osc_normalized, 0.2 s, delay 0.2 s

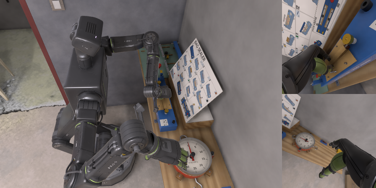R 343 -478 429, 0 0 -100, 100 0 0, 96, tips 15 -12 123, 21 106 124, 4 106 125, -13 107 122, -28 104 102. L 435 44 72, -5 49 -87, -99 -12 -1, 5, tips 15 -33 125, 16 -61 125, 7 -44 66, -10 -42 59, -22 -41 54. Base. Camera 233 -730 1095, 5 62 -79, 100 -5 3

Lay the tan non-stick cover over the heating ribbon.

[0.000, 0.000, 0.000, 0.000, 0.000, 0.000, -1.00, 0.000, 0.000, 0.000, 0.000, 0.000, 0.000, 0.000, 0.000, 0.000, 0.000, 0.000, 0.000, 0.000, 0.000, 0.000, 0.000, 0.000, 0.000, 0.000, 0.000, 0.000, 0.82, 0.000, 0.026, 0.000, -0.001, -0.029, 0.000, 0.000, 0.000, 0.000, 0.000, 0.000, 0.000, 0.000, 0.000, 0.000, 0.000, 0.000, 0.000]
